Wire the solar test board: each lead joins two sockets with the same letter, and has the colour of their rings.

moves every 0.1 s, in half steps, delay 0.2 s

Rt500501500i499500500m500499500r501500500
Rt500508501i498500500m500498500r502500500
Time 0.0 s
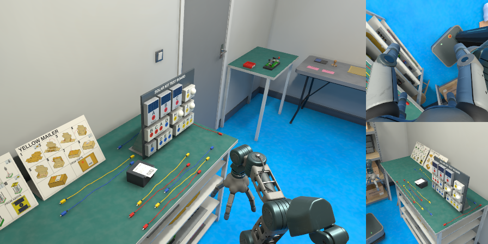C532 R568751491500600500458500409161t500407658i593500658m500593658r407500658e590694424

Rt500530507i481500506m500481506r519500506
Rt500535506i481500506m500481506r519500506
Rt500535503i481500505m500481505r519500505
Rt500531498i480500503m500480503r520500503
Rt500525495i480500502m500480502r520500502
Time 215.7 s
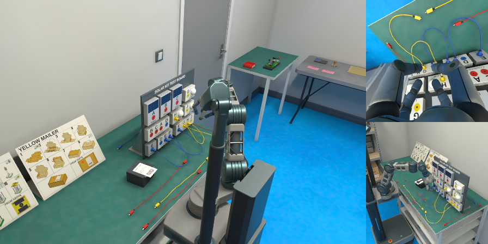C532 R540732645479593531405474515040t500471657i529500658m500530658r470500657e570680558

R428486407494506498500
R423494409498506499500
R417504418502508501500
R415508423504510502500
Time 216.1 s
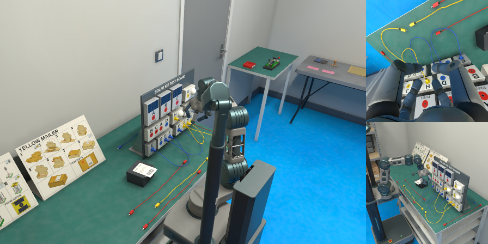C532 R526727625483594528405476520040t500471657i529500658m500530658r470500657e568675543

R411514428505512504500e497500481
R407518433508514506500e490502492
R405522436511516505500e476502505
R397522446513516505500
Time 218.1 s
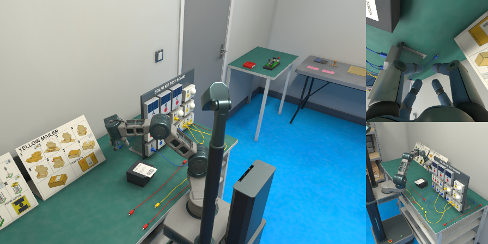C532 R424757610503580560432458560040t500471657i529500658m500530658r470500657e484695550

R467554595497514501500
R476550594497512501500
R485544587498510504500
R491536574499510502500
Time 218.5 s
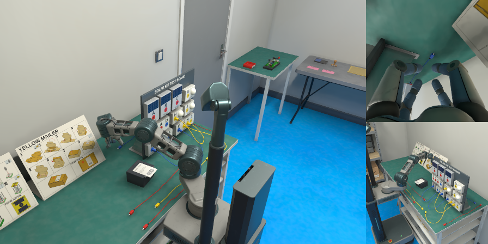C532 R416769629509582557439460568040t500471657i529500658m500530658r470500657e467706559

R494528560499510502500
R494524550502508501500
R498518540504504500500
R499512532507502499500
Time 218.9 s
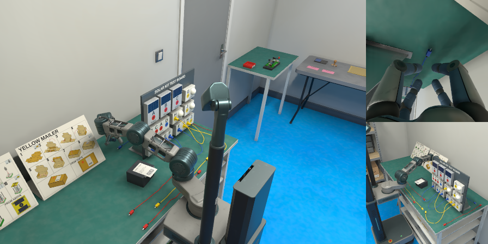C532 R414777643513583554445461573040t500471657i529500658m500530658r470500657e456716566

R499506519
R499504508
hold
hold
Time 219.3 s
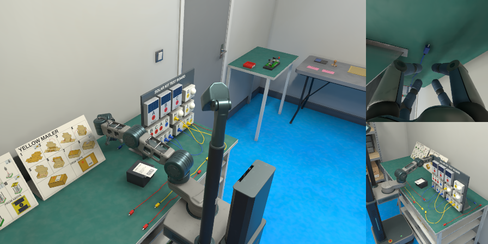C532 R414779648515581557446459573040t500471657i529500658m500530658r470500657e451722567

hold
hold
R500518500502498501500
R500536500
R504544502500496500500
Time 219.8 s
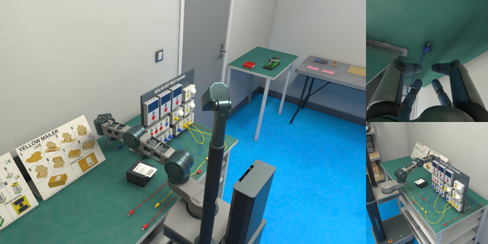C532 R414779648515581557446458573040t500471657i529500658m500530658r470500657e451722567

R502544501e514520512
R500542500e510524508
R499538502e507522505
R500526500
